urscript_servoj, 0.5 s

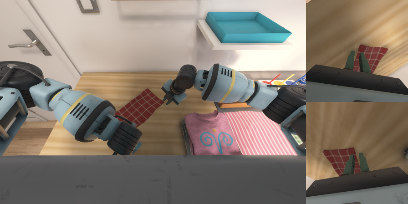R joints 94 31 -85 98 71 -70 -68, 518 -73 46, 14 26 -96, -69 -67 -28, 16. L joints 108 21 -114 135 57 -95 75, 325 114 45, 31 20 -93, 64 68 36, 16. Torso joints 432. Base. Head 0 55. Camera 172 0 532, 57 0 -82, 0 -100 0
servoj([1.6469, 0.5383, -1.4835, 1.7041, 1.2469, -1.2229, -1.1896]) # right
rq_move(219) # right
servoj([1.8838, 0.3712, -1.9810, 2.3597, 0.9902, -1.6658, 1.3004]) # left
rq_move(218) # left
set_torso([0.432])
set_base([0.000, 0.000, 0.0000])
set_head([-0.0009, 0.9591])

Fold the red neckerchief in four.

servoj([1.7124, 0.5159, -1.4784, 1.6891, 1.3348, -1.3144, -1.1937]) # right
servoj([1.9181, 0.4141, -1.9105, 2.3965, 1.0743, -1.6427, 1.2601]) # left
set_torso([0.434])
